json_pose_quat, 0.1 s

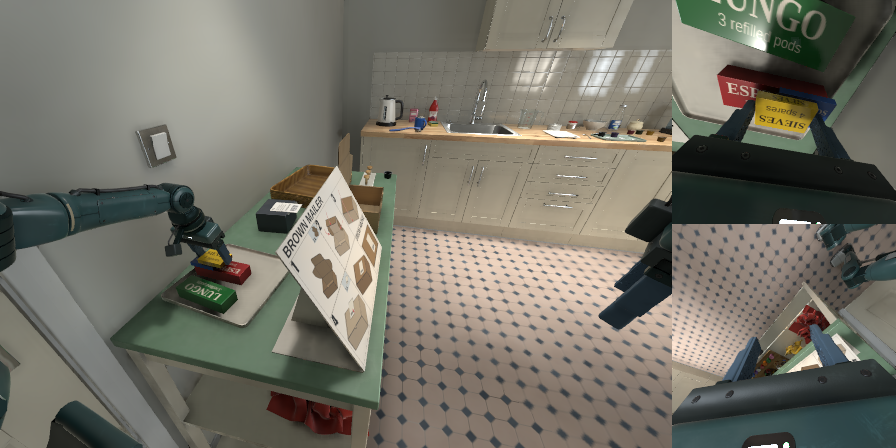R 451 -196 271, 7 13 -99, -87 49 0, 70. L 517 561 64, 27 2 -96, -8 100 0, 77. Base. Camera 113 34 508, 79 33 -51, 38 -92 0
{"right": {"position": [0.451, -0.196, 0.271], "rotation": [0.064, -0.503, 0.861, 0.038], "gripper": 0.070}, "left": {"position": [0.517, 0.561, 0.064], "rotation": [0.139, -0.037, 0.990, 0.006], "gripper": 0.077}, "base": [0.000, 0.000, 0.000]}

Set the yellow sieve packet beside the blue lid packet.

{"left": {"position": [0.518, 0.561, 0.063], "rotation": [0.140, -0.038, 0.989, 0.006], "gripper": 0.087}}
